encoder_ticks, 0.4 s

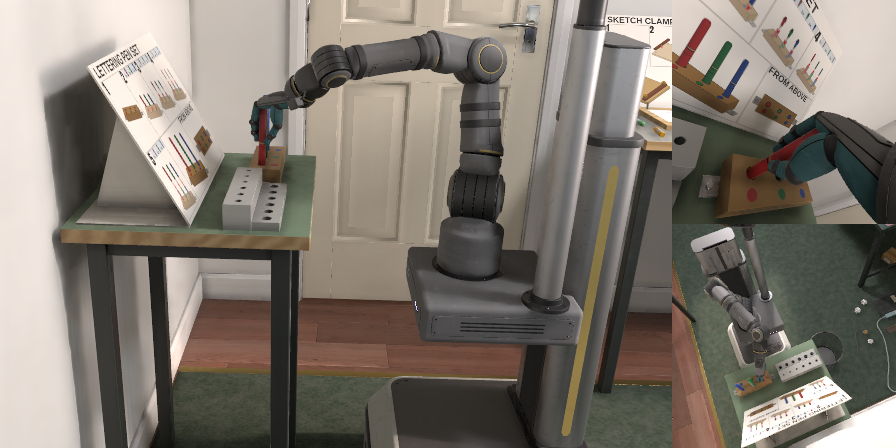R joints 106 19 125 108 -63 60 72, 488 -31 86, 20 -12 -97, 81 -54 23, 7, tips 13 29 104, 17 50 105, 3 48 105. Torso joints 266. Base. Camera 371 1404 472, -2 -93 -37, -100 1 4
3252,2265,3468,3275,1332,2728,2866,7,13,29,104,17,50,105,3,48,105,266,0,0,2048

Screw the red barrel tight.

3281,1897,3360,3087,1603,2879,3011,0,13,41,100,17,42,102,4,43,103,265,0,0,2048
